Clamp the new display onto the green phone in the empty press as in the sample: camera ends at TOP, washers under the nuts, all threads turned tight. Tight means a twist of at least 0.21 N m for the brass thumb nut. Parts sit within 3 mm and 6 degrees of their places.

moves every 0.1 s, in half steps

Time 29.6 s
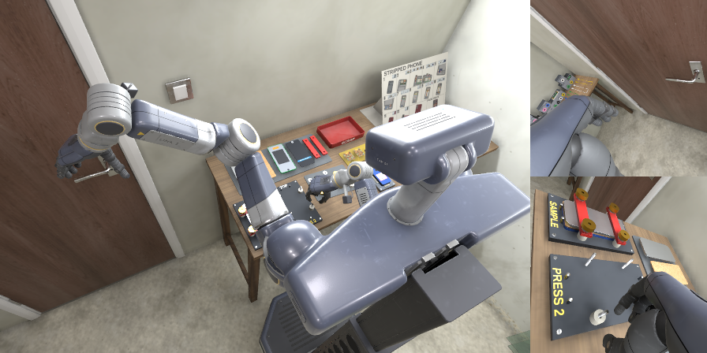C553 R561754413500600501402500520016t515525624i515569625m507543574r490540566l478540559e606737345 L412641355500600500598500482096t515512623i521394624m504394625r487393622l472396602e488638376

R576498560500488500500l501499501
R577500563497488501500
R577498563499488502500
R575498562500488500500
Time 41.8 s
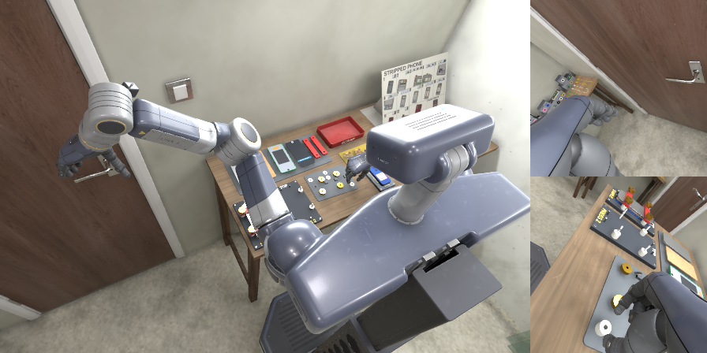C553 R602756438500600500404500472015t515525625i515569625m506543573r490541566l479539559e649728381 L412641356500600500598500482096t515512623i521394624m504394625r487393622l472396602e488638376

R503516499
R501520498
R501520498
R502518496
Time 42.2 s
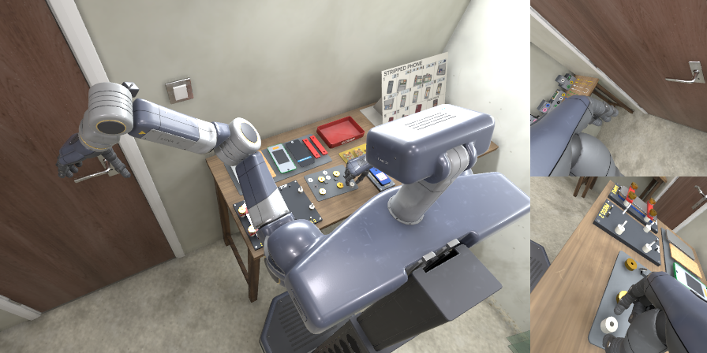C553 R603760438500600500404500472015t515525625i515569625m506543573r490541566l479539559e648728379 L412641356500600500598500482096t515512623i521394624m504394625r487393622l472396602e488638376

R501514498
R501510498
Rt500505500i499496500
R500500500t500506500i500495500
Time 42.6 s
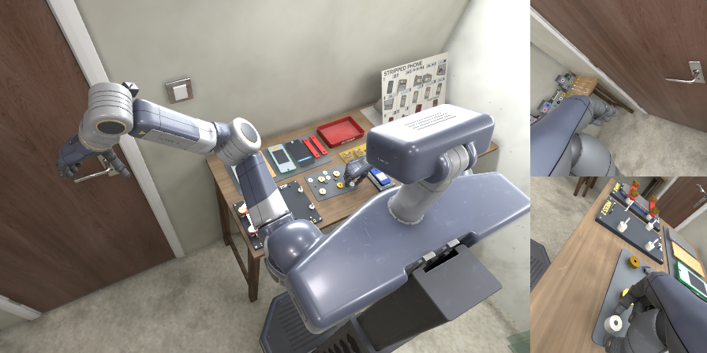C553 R603762438500600500404500472013t515527625i515567626m506543573r490541566l479539559e648729378 L412641356500600500598500482096t515512623i521394624m504394625r487393622l472396602e488638376

Rt500506500i500495500
Rt500505500i500494500
Rt500503499i500497499
Rt501507498i501493498m500500499r500500499l500500499
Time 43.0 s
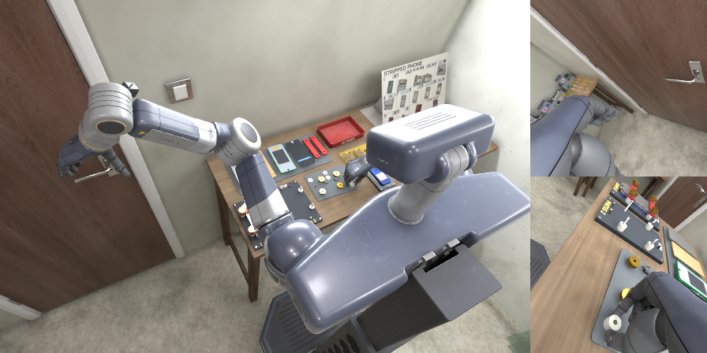C553 R602762438500600500404500472007t515531625i515563626m506543574r490541566l479539559e648729379 L412641356500600500598500482096t515512623i521394624m504394625r487393622l472396602e488638376

Rt501511496i502489496m500500497r500500497l501500497
R501498498t501512497
R499486497t501511497m500500497r500500497
R495472496m500500497r500500497l501500498
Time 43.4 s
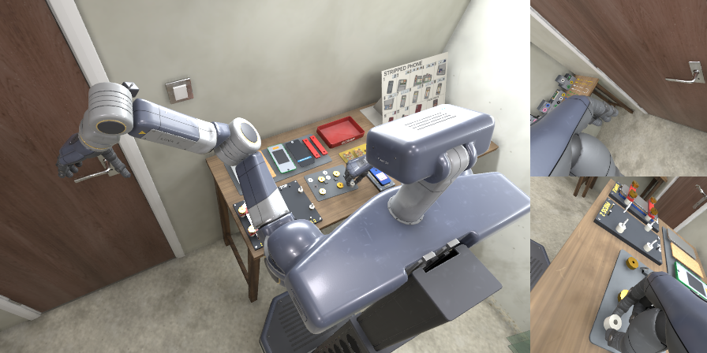C553 R602760438500600500404500472005t515533624i516562625m506543570r490541562l479539556e648729379 L412641356500600500598500482096t515512623i521394624m504394625r487393622l472396602e488638376

R484454488500502500500m500500497l500500498
R466442478500504500500m500500497r500500497l500500498
R444448465500506500500m500500497r500500497l500500498e492502503
R424464451500506500500
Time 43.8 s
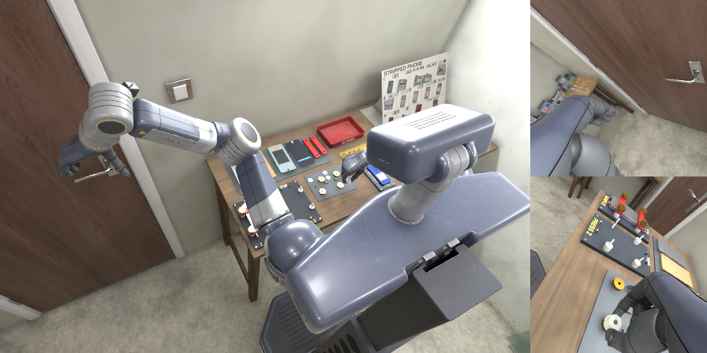C553 R595750434500600500403500475005t515533624i516562625m506543567r490540560l479539554e647729380 L412641356500600500598500482096t515512623i521394624m504394625r487393622l472396602e488638376

R414482444500506500500m500500497r500501497l500501498
R410492442499506502500
R409498444499506502500
R411500445500506500500m500501498r499501499l500501499
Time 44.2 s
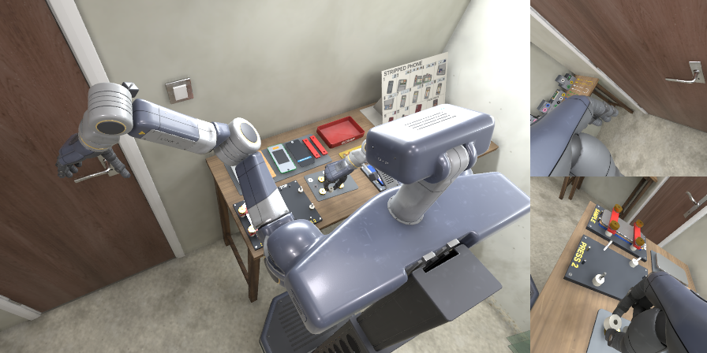C553 R572748420500600500402500480005t515533624i516562625m507543564r490541557l478540552e639733377 L412641356500600500598500482096t515512623i521394624m504394625r487393622l472396602e488638376

R412500443500506500500e471510495
R412498443501506503500e475506501
R412498443501506503500t502511497r500502499l500501499
R412500443500506500500
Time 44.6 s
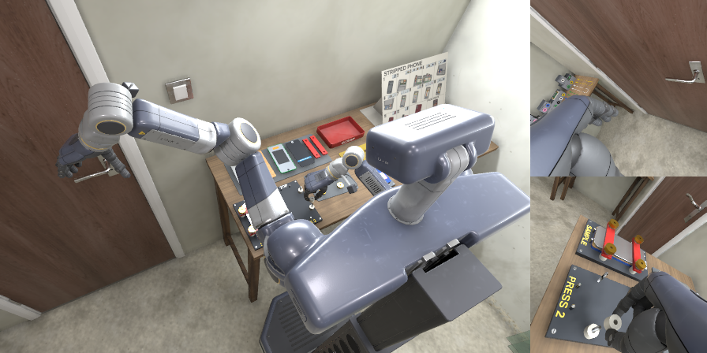C553 R552748408500600500401500484005t515533624i516562625m507544563r490543556l478542551e632735377 L412641356500600500598500482096t515512623i521394624m504394625r487393622l472396602e488638376

R413502446500506500500
R419504451501506503500
R439506460501506503500
R460510472
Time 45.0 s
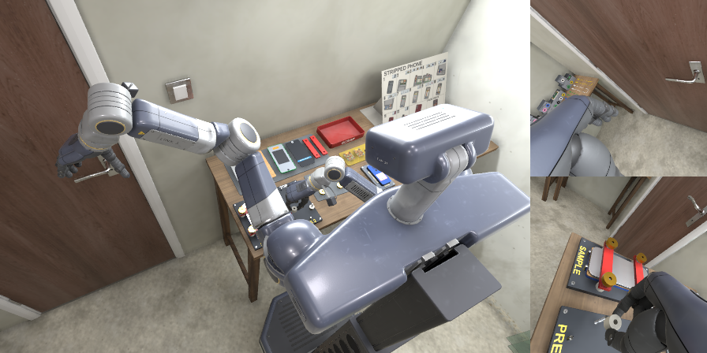C553 R537749398500600500401500488005t515533624i516562625m507544563r490543556l478542551e626734383 L412641356500600500598500482096t515512623i521394624m504394625r487393622l472396602e488638376

R482508487
R497502496
hold
R502498501
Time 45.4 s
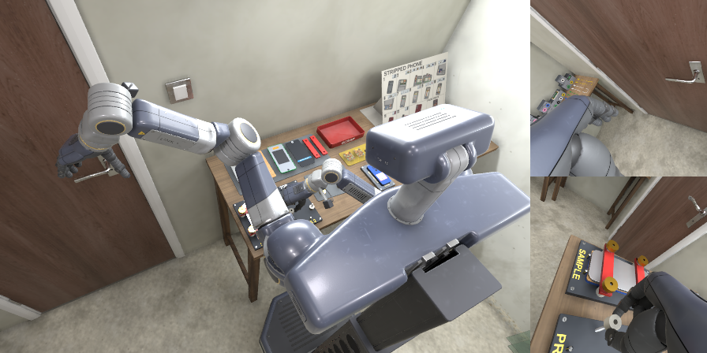C553 R534750397500600500401500488005t515533624i516562625m507544563r490544556l478542551e625735383 L412641356500600500598500482096t515512623i521394624m504394625r487393622l472396602e488638376

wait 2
R503500499
hold
R504500500
hold
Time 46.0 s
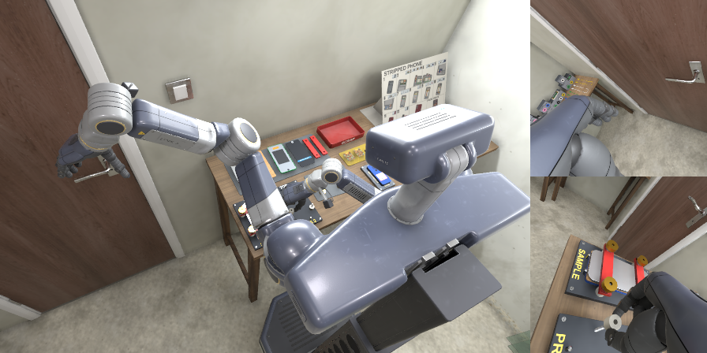C553 R534750397500600500401500488005t515533624i516562625m507544563r490544556l478542551e625735383 L412641356500600500598500482096t515512623i521394624m504394625r487393622l472396602e488638376

hold
R504500497
hold
hold
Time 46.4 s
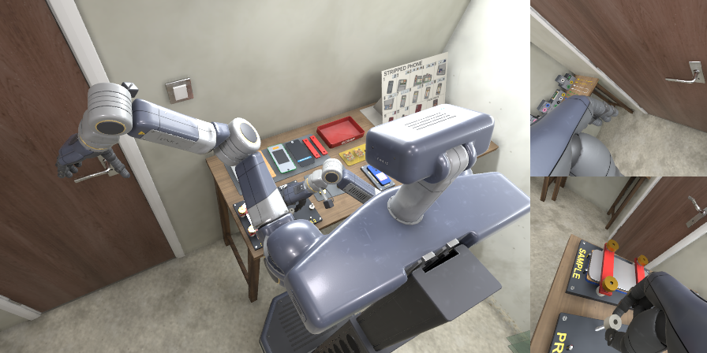C553 R535750397500600500401500488005t515533624i516562625m507544563r490543556l478542551e625735383 L412641356500600500598500482096t515512623i521394624m504394625r487393622l472396602e488638376

hold
R503502499
R503506499
R503508499
R501514498
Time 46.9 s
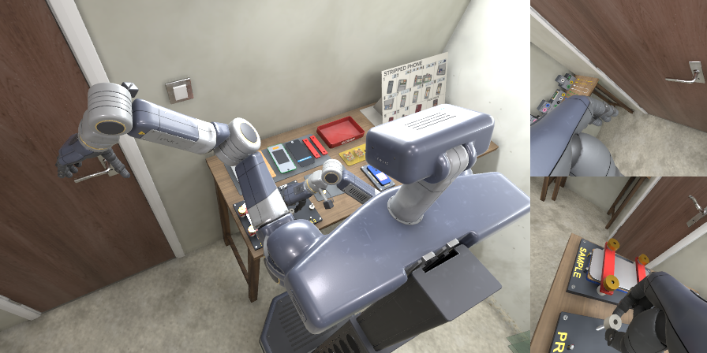C553 R535751397500600500401500488005t515533624i516562625m507544563r490543556l478542551e626735381 L412641356500600500598500482096t515512623i521394624m504394625r487393622l472396602e488638376

R501520498
R503526499
R503528499
R503526499e502504486
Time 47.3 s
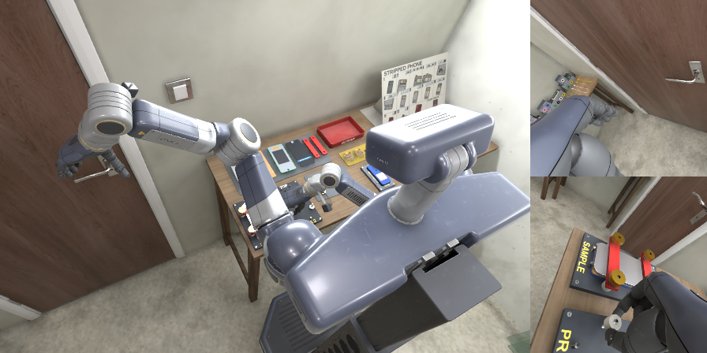C553 R535757397500600500401500488005t515533624i516562625m507544563r490544556l478542551e626736376 L412641356500600500598500482096t515512623i521394624m504394625r487393622l472396602e488638376

R502522496e502502490
R501514498e500500491
R503508499
R503504499
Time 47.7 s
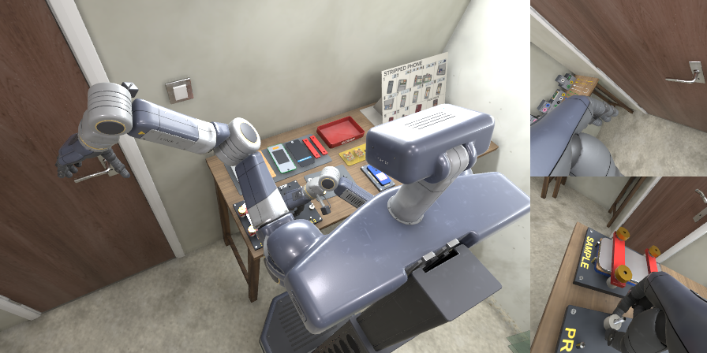C553 R534761397500600500401500488005t515533624i516562625m507544563r490543556l478542551e626737374 L412641356500600500598500482096t515512623i521394624m504394625r487393622l472396602e488638376

hold
hold
Rt502508498i501493498
Rt500503499i500497499
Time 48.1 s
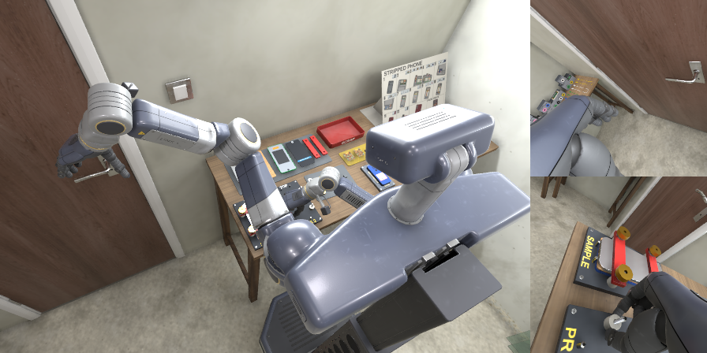C553 R534761397500600500401500488005t515533624i516562625m507544563r490544556l478542551e626737373 L412641356500600500598500482096t515512623i521394624m504394625r487393622l472396602e488638376

Rt500499500i500501500
Rt500498500i500502500
Rt500497500i500503500
hold
Rt500497500m500500501
Rm500499505r500499502l500499501
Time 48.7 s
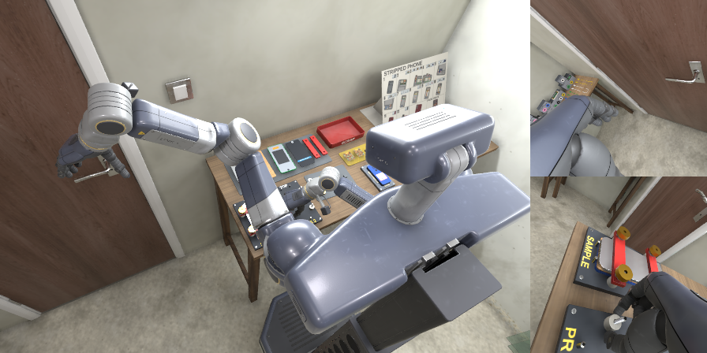C553 R534761397500600500401500488011t515529624i515566625m507544563r490543556l478542551e626737373 L412641356500600500598500482096t515512623i521394624m504394625r487393622l472396602e488638376

Rt500496500i500502500m500498507r500498506l501498505
R503496499r500496506l500498504
R503488499500502500500m500500502r500498506l501498506
R504472502500510500500m500500502r500500503
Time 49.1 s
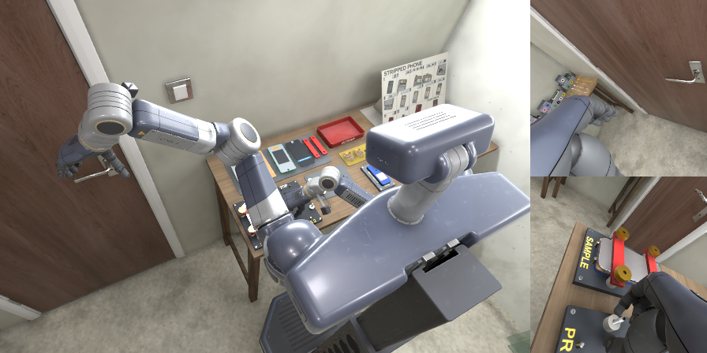C553 R534760397500600500401500489014t515526624i515568625m507542569r490540562l478540555e626737374 L412641356500600500598500482096t515512623i521394624m504394625r487393622l472396602e488638376

R505458504500520500500m500500502r500501503l501499504
R507450514500536500500r500500502
R512448526500552500500m500500502r500500502
R515456538500560500500m500500502
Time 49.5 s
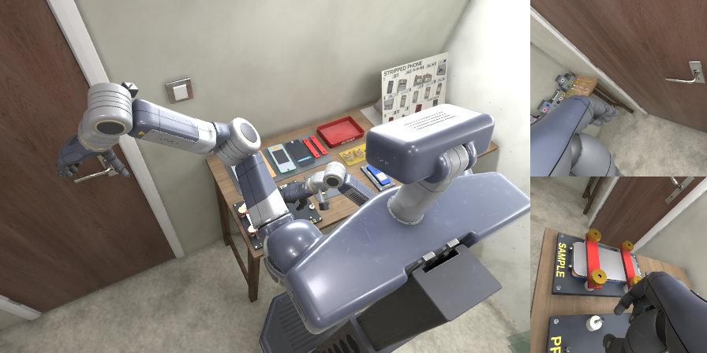C553 R536749401500600500401500516015t515525624i515568625m507542571r490540565l479539559e625737375 L412641356500600500598500482096t515512623i521394624m504394625r487393622l472396602e488638376

R519466549500562500500r500500501
R521478554500562500500m500501502
R522486557500560500500
R523492559500560500500
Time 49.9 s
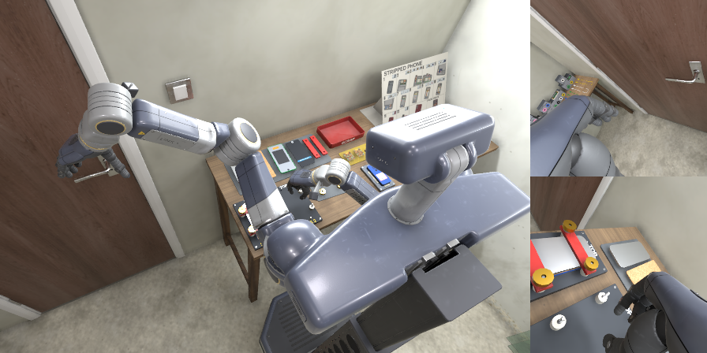C553 R540744412500600500419500559015t515525624i515568625m507543573r490540566l479539559e623736378 L412641356500600500598500482096t515512623i521394624m504394625r487393622l472396602e488638376

R525498560500562500500e494492532
R523500559500562500500e492490536
R523500559501560498500
R523498559501560498500
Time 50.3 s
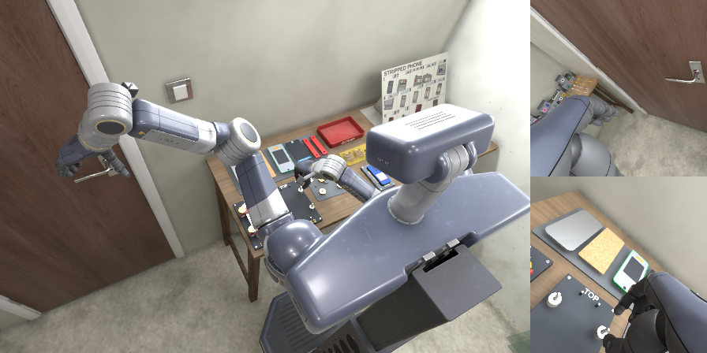C553 R545744426500600499455501589015t515525624i515568625m507543574r490540566l479539559e620734385 L412641356500600500598500482096t515512623i521394624m504394625r487393622l472396602e488638376

R523498559502560501500
R521500559502560501500
R521500559500562500500
R523498559500562500500
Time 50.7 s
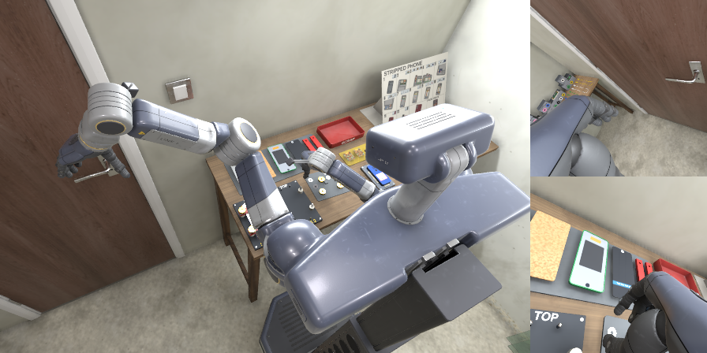C553 R549744440500600500501500600015t515525624i515568625m507543574r490540566l479539559e615731393 L412641356500600500598500482096t515512623i521394624m504394625r487393622l472396602e488638376

R523498559500560500500e470474545
R523500559500560500500e468472545
R523500559500560500500e463472540
R523498559501560498500e461470537
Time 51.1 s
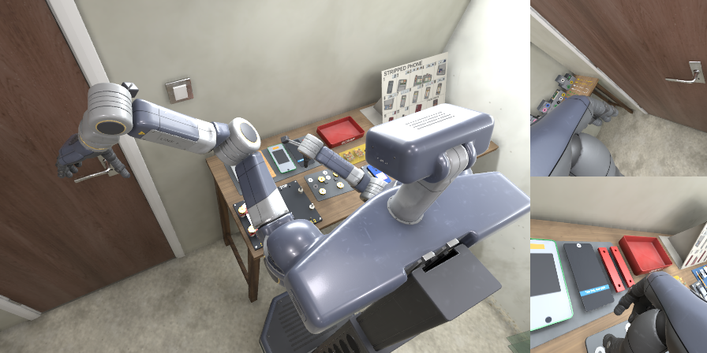C553 R554744454500600499546501589015t515525624i515568625m507543574r490540566l479539559e608725402 L412641356500600500598500482096t515512623i521394624m504394625r487393622l472396602e488638376

R523498559503560499500e461466537
R523498559502560501500e457462535
R523500559500562500500e446464525
R523502559500562500500e442458524
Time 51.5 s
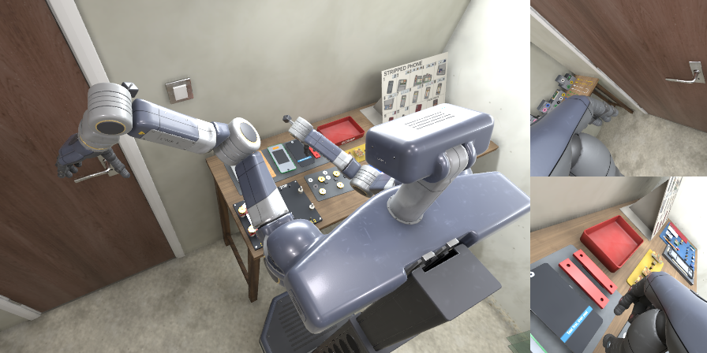C553 R559744467500600500582500558015t515525624i515568625m507543574r490540566l479539559e597718409 L412641356500600500598500482096t515512623i521394624m504394625r487393622l472396602e488638376

R522504557500558500500
R521506550502550501500
R516510536502542501500
R511506519500524500500
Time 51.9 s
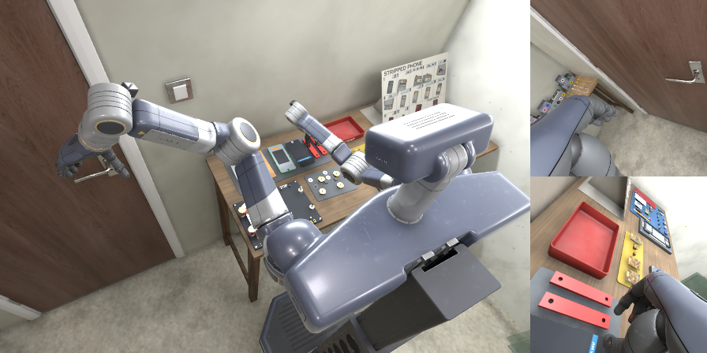C553 R562746479500600500598500521015t515525624i515568625m507543574r490540566l479539559e588707416 L412641356500600500598500482096t515512623i521394624m504394625r487393622l472396602e488638376

hold
hold
hold
hold
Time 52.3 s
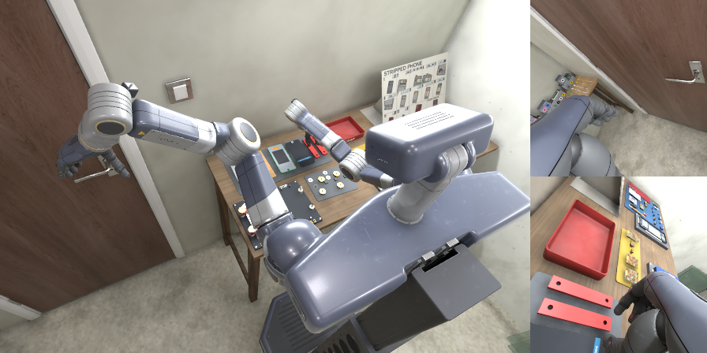C553 R563746479500600500598500519015t515525624i515568625m507543574r490540566l479539559e587706416 L412641355500600500598500482096t515512623i521394624m504394625r487393622l472396602e488638376

R503500499
Le491512500
Le477528498
Le468534494
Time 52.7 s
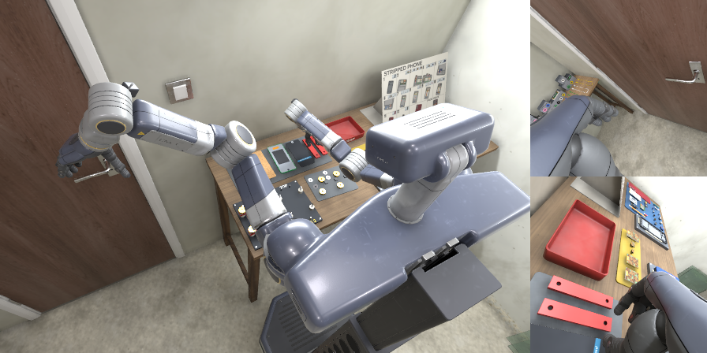C553 R563746479500600500598500519015t515525624i515568625m507543574r490540566l479539559e587705416 L412641356500600500598500482096t515512623i521394624m504394625r487393622l472396602e485641376

Le468534492
hold
hold
hold
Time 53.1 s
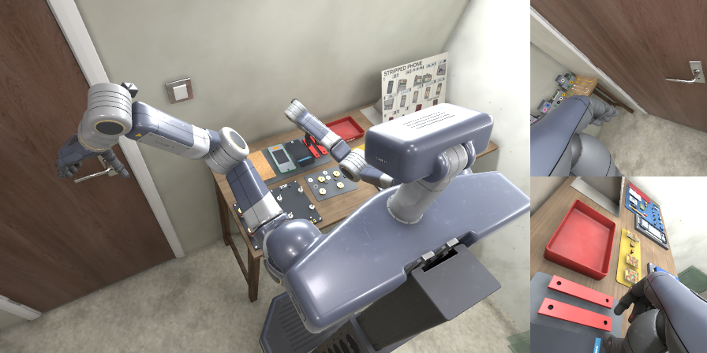C553 R563746479500600500598500519015t515525624i515568625m507543574r490540566l479539559e588705416 L412641356500600500598500482096t515512623i521394624m504394625r487393622l472396602e481645375

B500500501
B500500511
B500501528
B500502544
